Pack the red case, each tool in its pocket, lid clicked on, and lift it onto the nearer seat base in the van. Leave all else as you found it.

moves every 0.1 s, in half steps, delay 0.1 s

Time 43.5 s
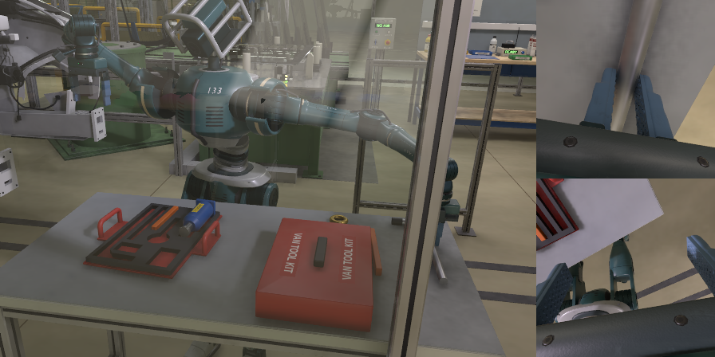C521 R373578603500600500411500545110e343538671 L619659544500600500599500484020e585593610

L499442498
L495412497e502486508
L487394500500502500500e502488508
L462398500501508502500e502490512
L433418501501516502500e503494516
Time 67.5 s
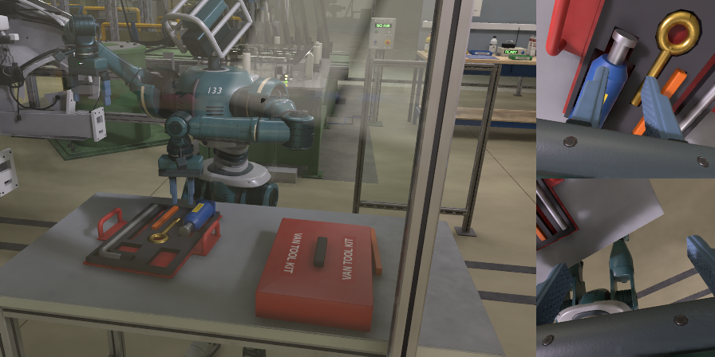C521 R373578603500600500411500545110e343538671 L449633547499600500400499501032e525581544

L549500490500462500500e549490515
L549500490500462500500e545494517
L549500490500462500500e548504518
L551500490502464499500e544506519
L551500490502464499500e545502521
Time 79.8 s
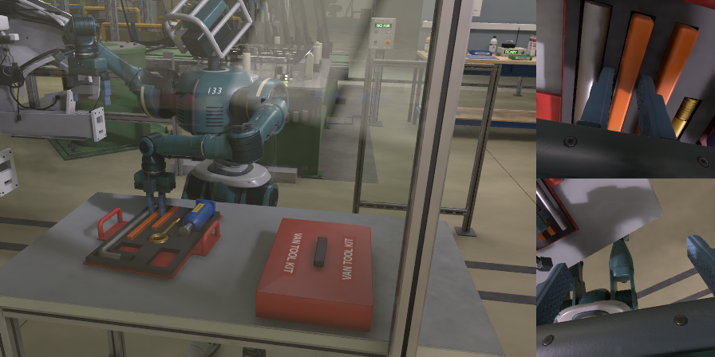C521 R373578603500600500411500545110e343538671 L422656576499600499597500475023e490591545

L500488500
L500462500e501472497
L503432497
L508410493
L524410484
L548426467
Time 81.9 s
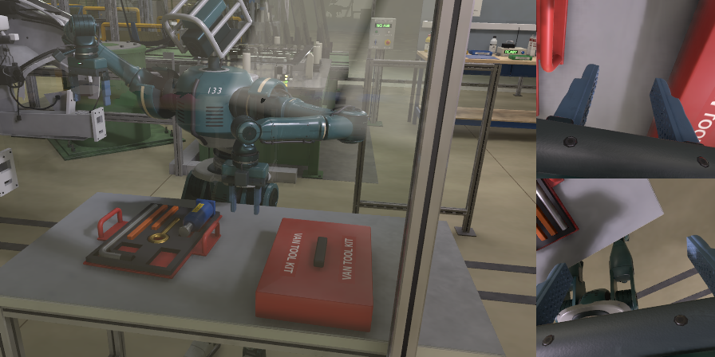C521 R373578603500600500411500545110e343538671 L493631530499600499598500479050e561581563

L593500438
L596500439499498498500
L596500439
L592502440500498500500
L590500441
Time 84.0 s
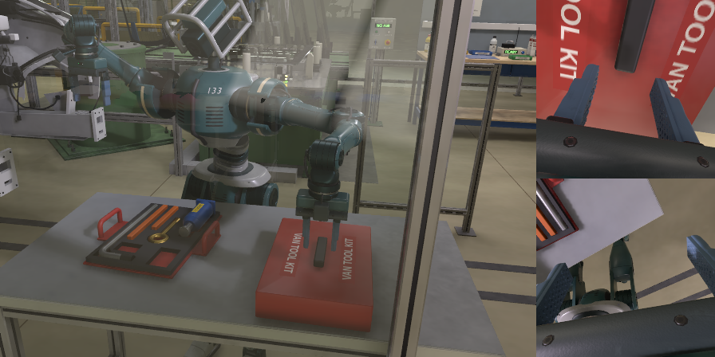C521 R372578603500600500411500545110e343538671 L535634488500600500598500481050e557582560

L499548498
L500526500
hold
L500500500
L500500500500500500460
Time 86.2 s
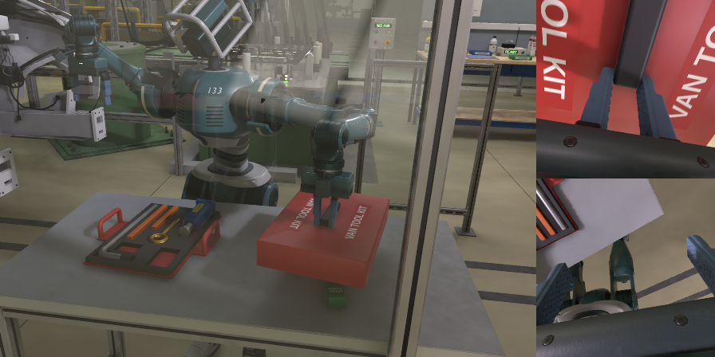C521 R373578603500600500411500545110e343538671 L539625502500600498592500461024e569581571

L515498558504538499500
L513498559503538501500
L515498558503536501500
L515498558502536499500
L515498558502538499500
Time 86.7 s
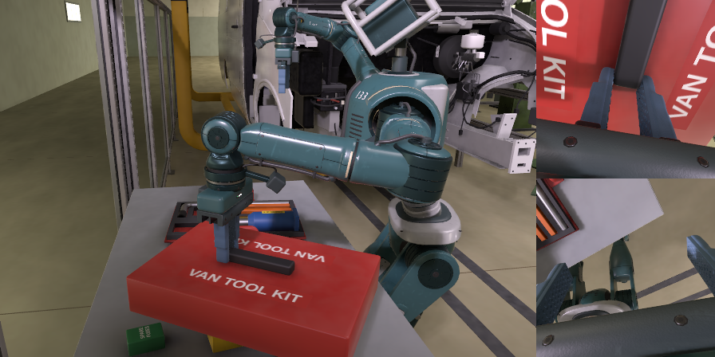C518 R512544610500600500515500599110e567503660 L483590422499600501456500410024e557548410

Re500500500 L560498504500538498500e552512496
L560498504500536498500
L558498504500536498500
L560498504500538498500
L560496504500538498500
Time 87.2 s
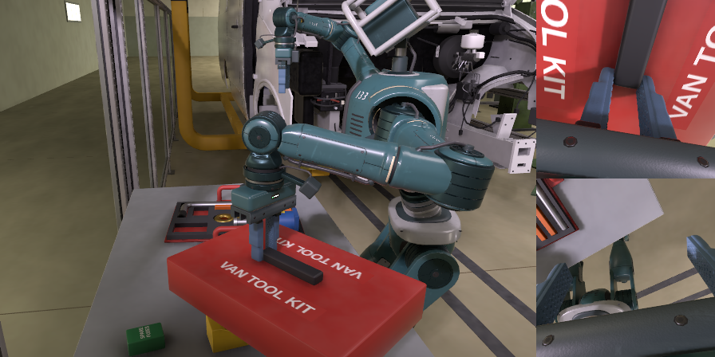C518 R512544610500600500515500599110e567503660 L499590423499600501428500431024e572550409

L560496502500536498500
L560498502500536498500
L560498504498536498500
L560498504498536500500e562486514
L566500504500536500500e572476520
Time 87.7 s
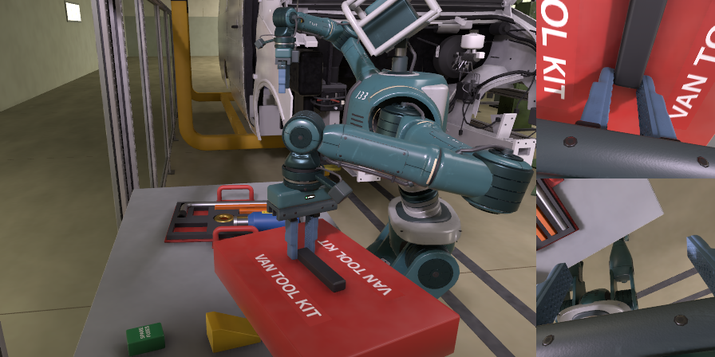C518 R512544610500600500515500599110e567503660 L515590424500600501408500461024e587552411

L572506504500534498500e578478526
L562530504498522498500e568476528
L544558502498508498500e552486522
L524570500
L508564500
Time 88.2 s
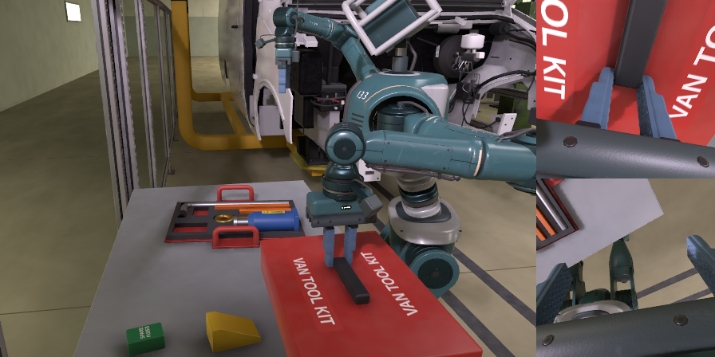C518 R512544610500600500515500599110e567503660 L531597425500600501401500484024e605547417

L502548500
L500530500
L500514500
hold
L502500502502502498500
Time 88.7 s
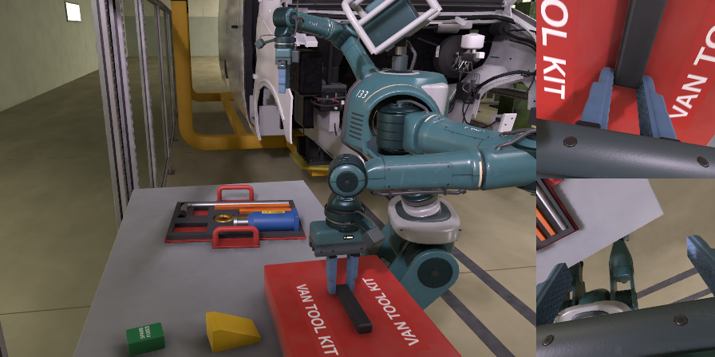C518 R512544610500600500515500599110e567502660 L532609425500600500401500484024e606546418

hold
hold
L500500500502500500510
L500500500502500500508
hold
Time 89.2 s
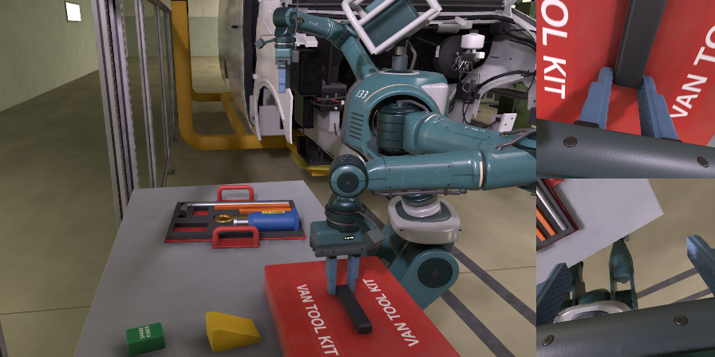C518 R512544610500600500515500599110e567502660 L532609425499600500401499484030e607546418

hold
L500496500
L498472500
Re500500498 L494444500e494504496
Re500500496 L474424502500498498500e472504486
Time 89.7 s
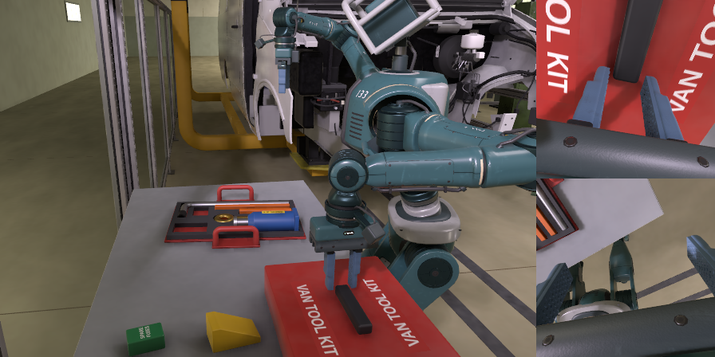C518 R512544610500600500515500599110e567502660 L532605425500600501401500484032e606546418

Re502502498 L450422500500492498540e442500472
L420438500500482500540e414498464
L400460500500472500540e390496466
L390472502500466500540e380494472
L388478502498464500532e376500482
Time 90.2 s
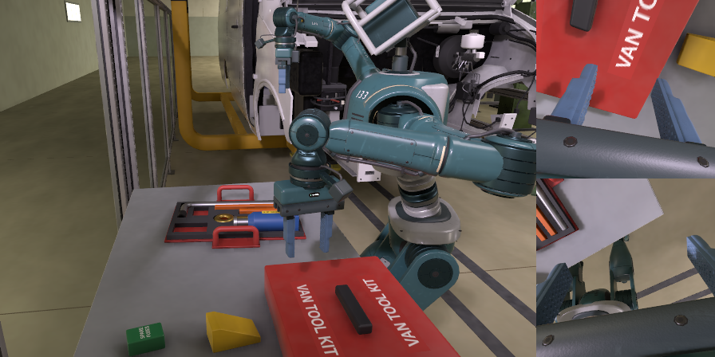C518 R512544610500600500515500599110e567502660 L513589425500600501405501469058e589546411

L388478502498462500500e380506490
L388480500498462500500
L386480500498464500500
L388480500498464502500
L388478502498464502500
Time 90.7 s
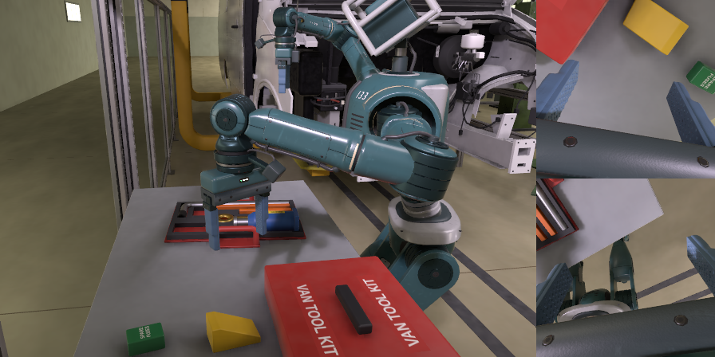C518 R512544610500600500515500599110e567503660 L483583425501600501421501439085e557547410

L388478500498464502500
L388478500498464500500
L390478500498466502500
L404482500498474502500
L422484498498484502500
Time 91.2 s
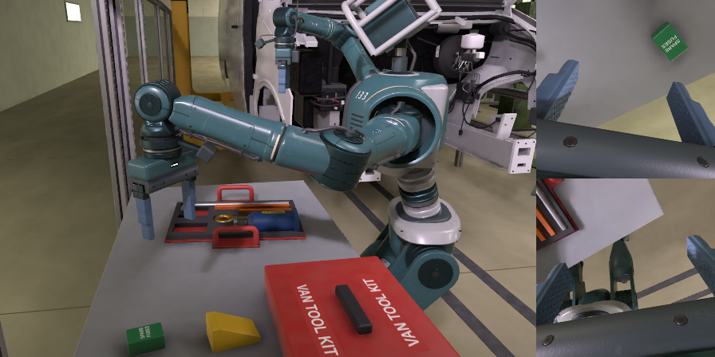C518 R512544610500600500515500599110e567503660 L454577426501600501444501417085e528546421

L448490498
L470494498
L488496496
L496498498498500502500
hold
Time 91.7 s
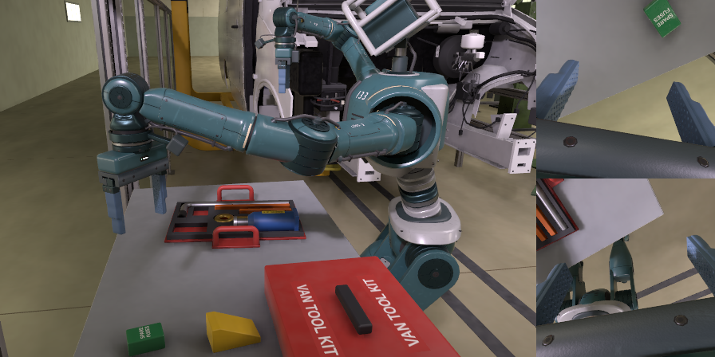C518 R512544610500600500515500599110e567503660 L444575426501600501448501415085e515543431

hold
hold
L518512492500494500494
L536522486500486500500
L546526484500476500500
L548526484500468500500
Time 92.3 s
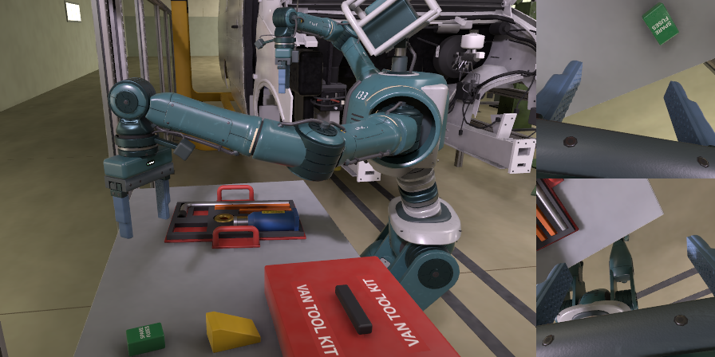C518 R512544610500600500515500599110e567503660 L448578425500600500452500412079e520545427

L548528484500464500500
L548528484500462500500
L546528484500462500500
L546528484500462500500
L548528484502462500500
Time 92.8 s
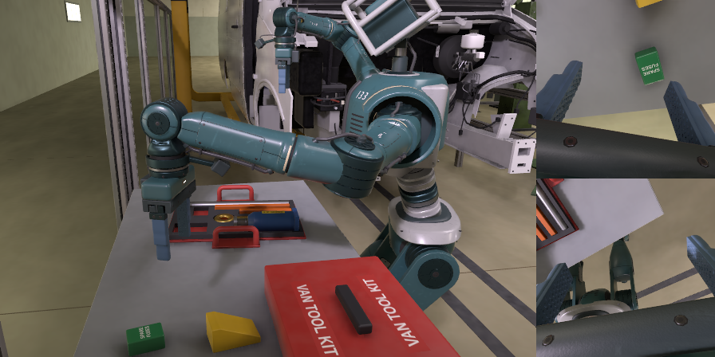C518 R512544610500600500515500599110e567503660 L460585420500600499483499401079e533549418

L548528484502462500500
L548528484500462498500
L548528484500462498500
L552536482500466500500
L554544482500472500500
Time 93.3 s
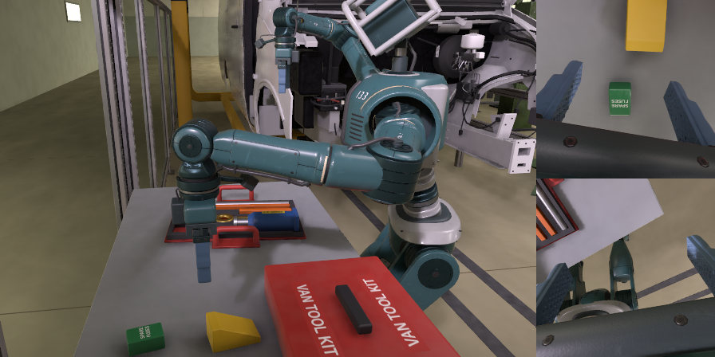C518 R512544610500600500515500599110e567503660 L473593416500600500519500402079e547549412

L540550486500484500500
L522548492
L508530498
hold
hold
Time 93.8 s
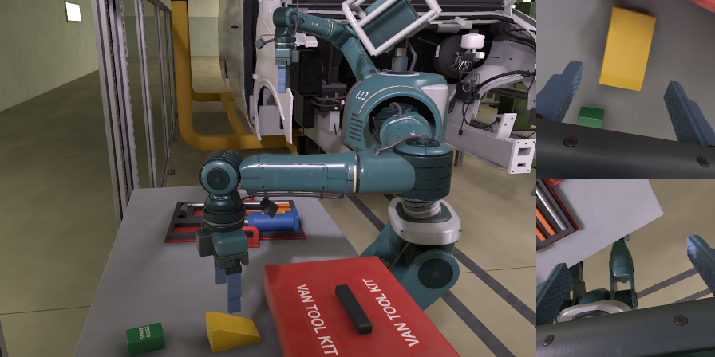C518 R512544610500600500515500599110e567503660 L482604413500600500532500405079e557547410

L500500500
L500504500
L500526498
L500548498
L500562498502498500500
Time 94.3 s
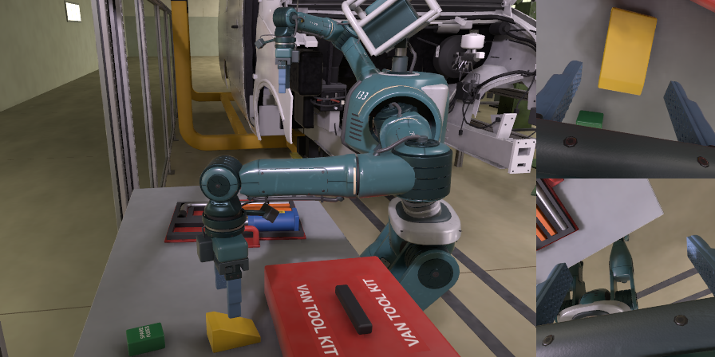C518 R512544610500600500515500599110e567503660 L482608413500600500531500405079e557547410

L500566500
L500558500
L500544500
L500524498
hold
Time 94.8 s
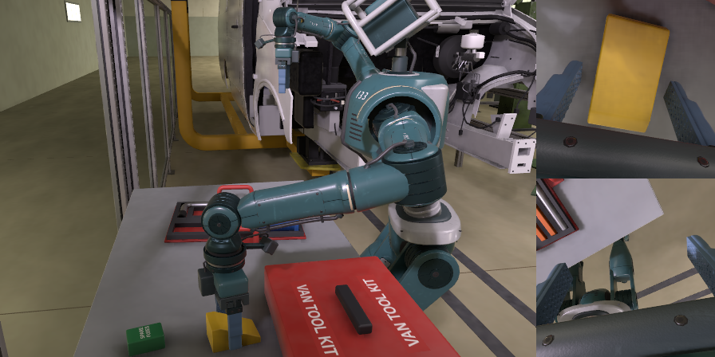C518 R512544610500600500515500599110e567503660 L482622413500600501532500405079e555549410

hold
L500500500500500500464
hold
hold
hold
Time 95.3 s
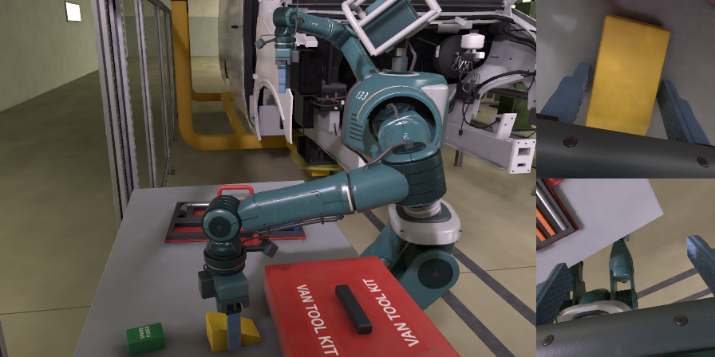C518 R512544610500600500515500599110e567503660 L482623413500600501532500405059e554549410

hold
hold
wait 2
L500472500
L500440502
L498412504
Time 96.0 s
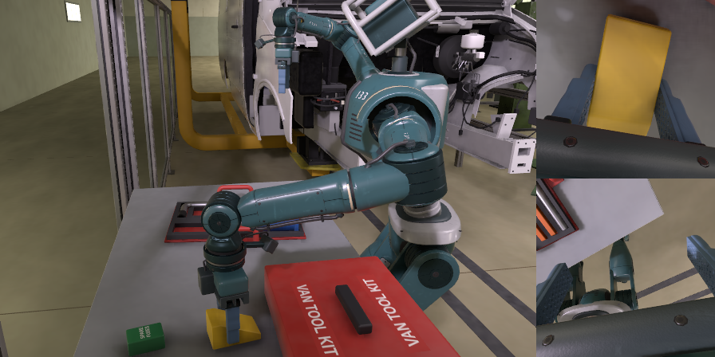C518 R512544610500600500515500599110e567503660 L482619413500600501532500405052e555549410

L494400512500502500500
L486404534
L478420562500504500500
L470450586500508500500
L466478600500508500500
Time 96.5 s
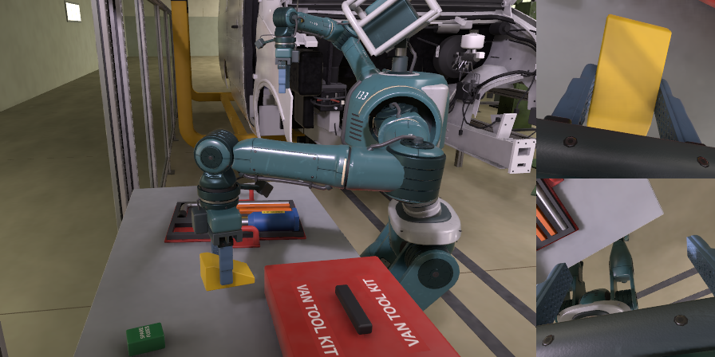C518 R512544610500600500515500599110e567503660 L478596422499600500530500405052e554548411

Re500500500 L464494606500508500500e438506518
L462498608500508500500
L462498608500510500500
L464502608500510500500
L464502606500508500500
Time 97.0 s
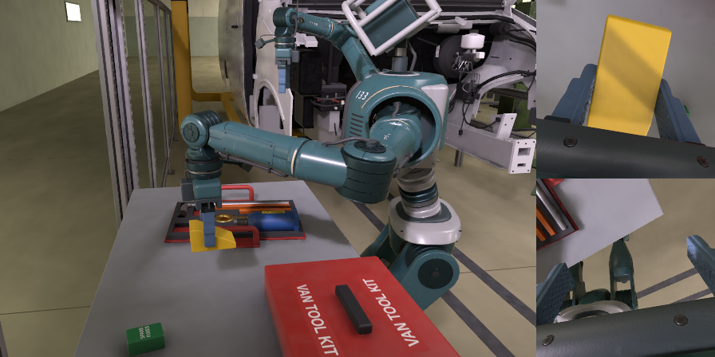C518 R512544610500600500515500599110e567503660 L469594451500600500522500402052e537550416

L464500606502508500500
L464498606502508500500
L462500606500508502500e432500556
L462500608500508502500
L464500608500510500500
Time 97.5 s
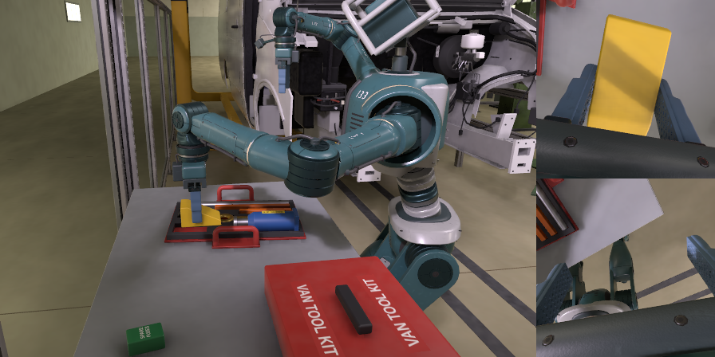C518 R512543610500600500515500599110e567502660 L459594479500600500515500401052e517552429

L464500606500510500500
L464500606500508502500
L464506604500506502500
L466516600
L472542580
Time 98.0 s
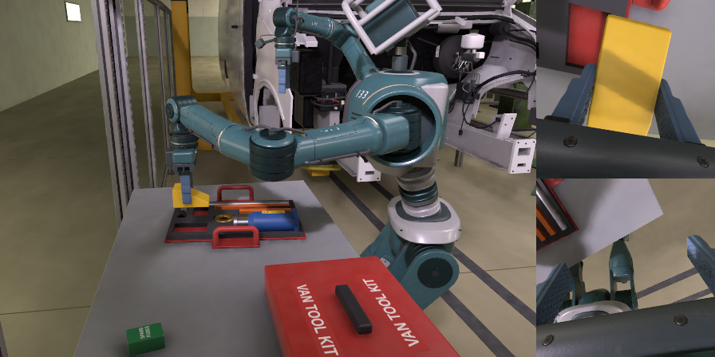C518 R512544610500600500515500599110e567502660 L449595507500600500507500400052e501553451

L480564558502502502500
L490568530
L496556510
L500532500
hold
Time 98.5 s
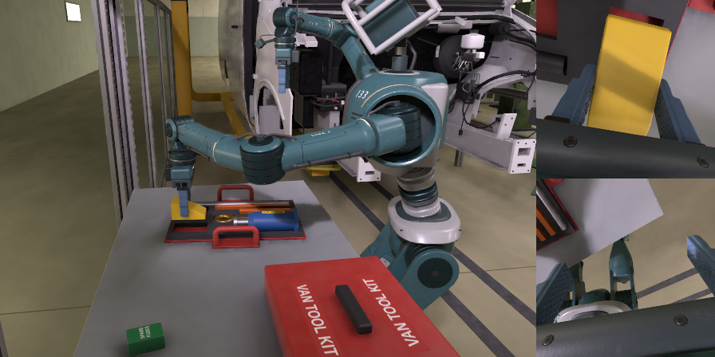C518 R512544610500600500515500599110e567502660 L446610518499600500506500400052e497558463

hold
L500500500
L500502500
L500508500
L500514500
L500524500
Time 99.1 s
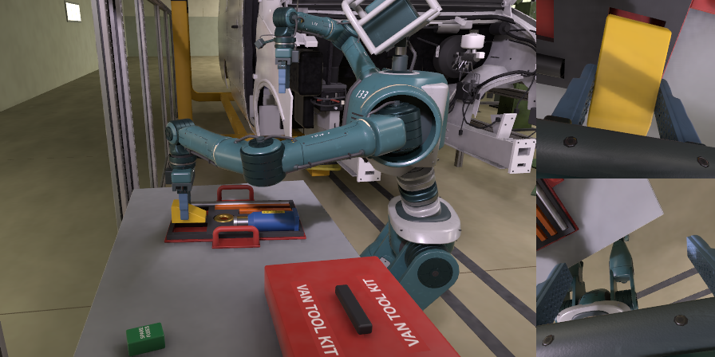C518 R512544610500600500515500599110e567502660 L446611518499600500507501400052e497559463

L500530500
L500526500
L500520500
L500516500
L500516500
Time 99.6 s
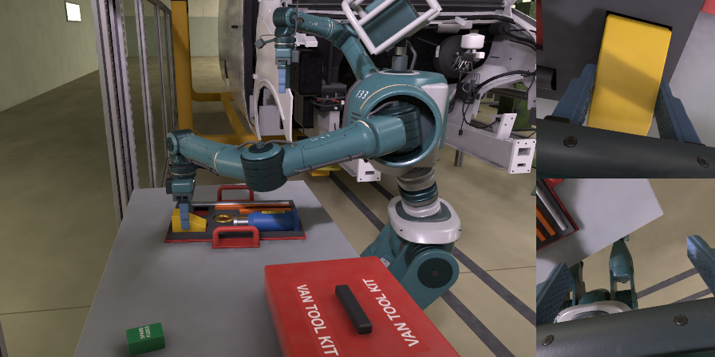C518 R512544610500600500515500599110e567502660 L446618518499600500507501400052e497562463

L500512500
L500508500
hold
hold
hold
L500500500500500500510
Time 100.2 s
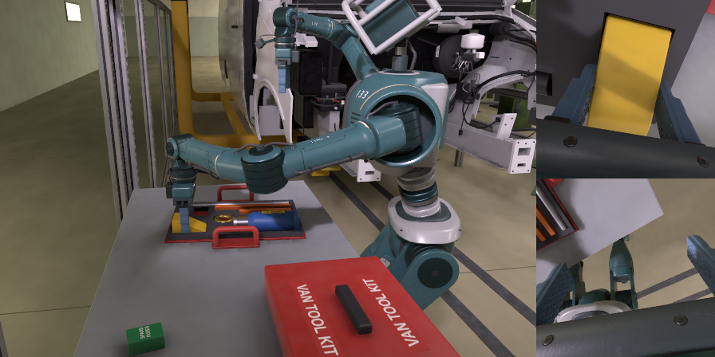C518 R512544610500600500515500599110e567502660 L445620518499600501507501400052e498564463

L500500500500500500508
hold
hold
L500486500
L500460500
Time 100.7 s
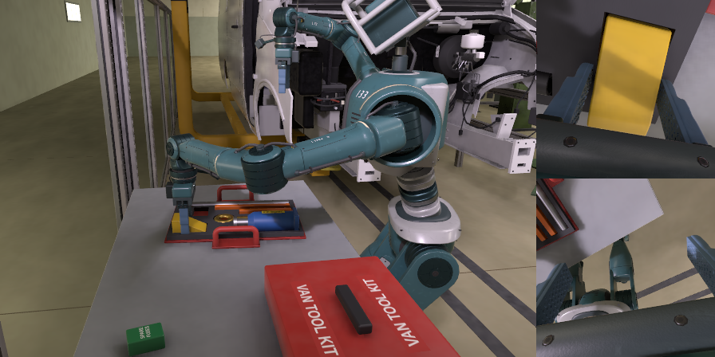C518 R512544610500600500515500599110e567502660 L445620518499600500507501400060e498564463

L500432496
L500412488
L500416464500496498500
L500434434500494498500
L500462408500494498506
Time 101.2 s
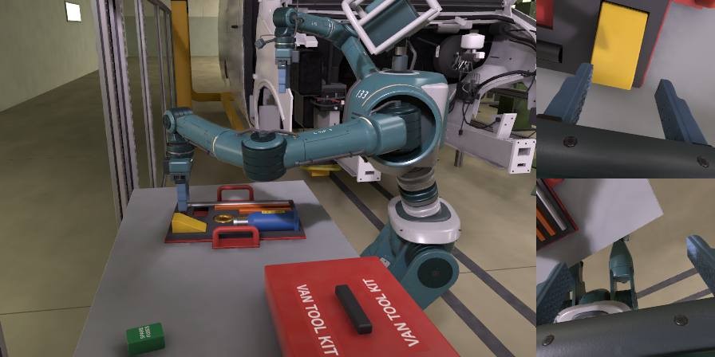C518 R512544610500600500515500599110e567502660 L446601513500600501508501400060e497556460

L500482394500492500500
L500496390500490500500
L502502388500490500500
L502502388500490498500
L500500388500490498500
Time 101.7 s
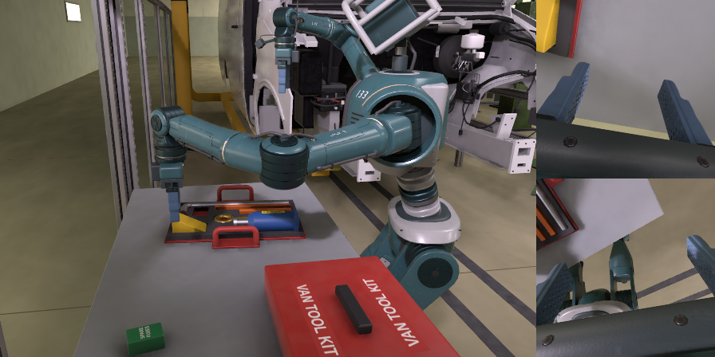C518 R512544610500600500515500599110e567502660 L446598484499600501516501401066e506554443

L500500388498490500500
L500500388498490500500
L500500388500490500500
L502500390500490500500
L502500388498490500500
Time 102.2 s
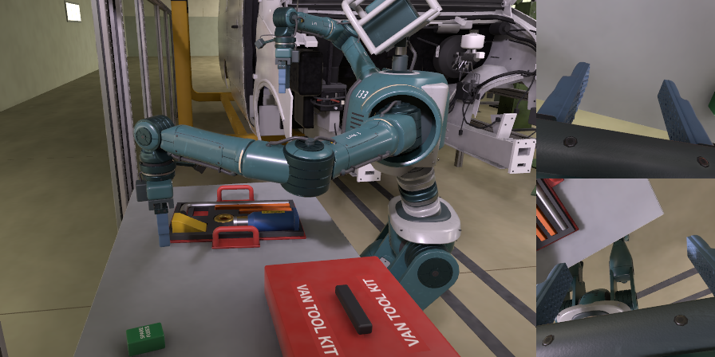C518 R512544610500600500515500599110e567502660 L446598454500600501525501403066e516553431

L500500388498490500500
L500500388500490500500
L500500390500490500500
L500502390500492500500
L500506394
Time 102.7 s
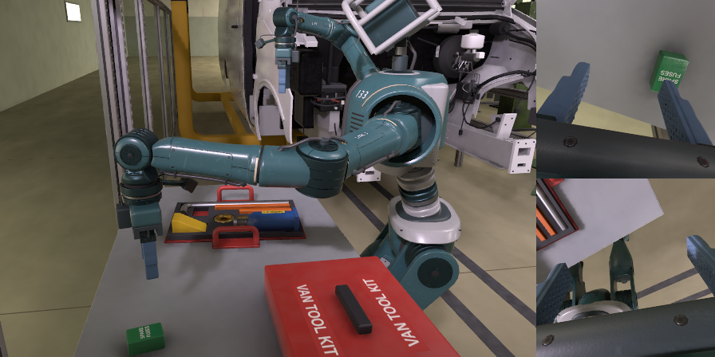C518 R512544610500600500515500599110e567502660 L446598425500600501534501406066e520552427

L502516416498498500500
L500532452
L498534480
L498520494
hold
